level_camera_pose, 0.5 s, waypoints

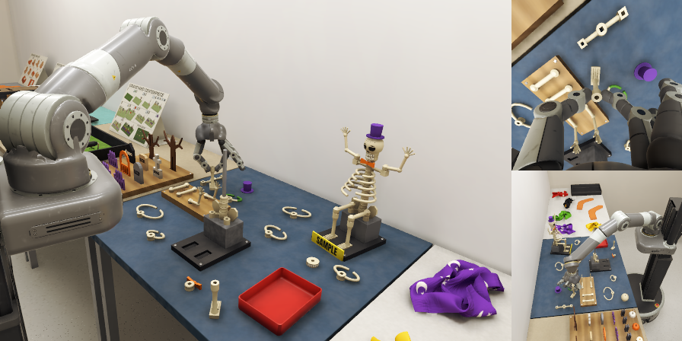R -138 522 1347, 5 100 1, 99 -5 16, 13, tips 0 -20 175, 30 110 168, 0 17 177, -30 110 168. Base. Camera 636, 2 37 93, 100 -5 0
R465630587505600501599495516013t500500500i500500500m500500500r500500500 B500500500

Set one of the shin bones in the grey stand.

R460612568504600504580495560000t500514495i500487507m500479490r500487507
